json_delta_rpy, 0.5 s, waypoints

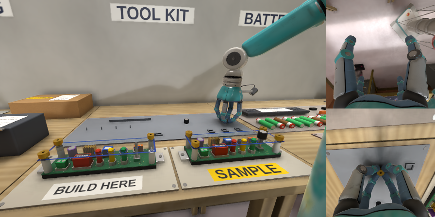R 306 -576 867, 1 0 -100, -6 100 0, 11, tips 0 -12 122, 12 0 122, 0 12 122, -12 0 122. L 311 398 1147, 0 0 -100, 0 -100 0, 126, tips 0 73 123, 73 0 123, 0 -73 123, -73 0 123. Base. Head -46 17. Camera 142 -67 1057, 67 -69 -29, -72 -70 0

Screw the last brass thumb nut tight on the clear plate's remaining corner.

{"right": {"position": {"x": 0.3, "y": 16.0, "z": 58.1}, "rotation": {"roll": -0.3, "pitch": 0.3, "yaw": 10.8}, "grip": 0.00, "thumb": {"thumb_x": 0.0, "thumb_y": 10.4, "thumb_z": -5.8}, "index": {"index_x": -15.4, "index_y": 0.0, "index_z": -8.8}, "middle": {"middle_x": 0.0, "middle_y": -15.8, "middle_z": -8.9}, "ring": {"ring_x": 15.7, "ring_y": 0.0, "ring_z": -8.9}}}
